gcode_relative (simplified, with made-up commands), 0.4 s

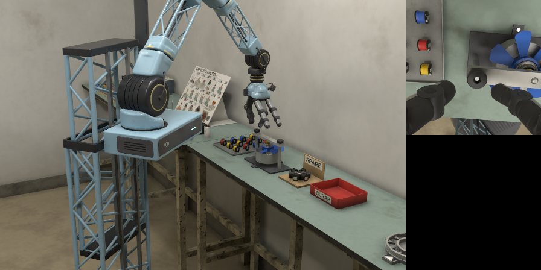R 261 610 176, 1 0 -100, 81 -58 0, 41, tips 0 -33 176, 30 124 157, 0 31 178, -30 124 157. Base. Camera 969 -1486 793, -40 87 -30, 91 42 -1

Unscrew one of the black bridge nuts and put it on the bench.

G91 G1 X0.1 Y-0.6 Z-21.9 A0.0 B0.3 C-1.9 S41.8
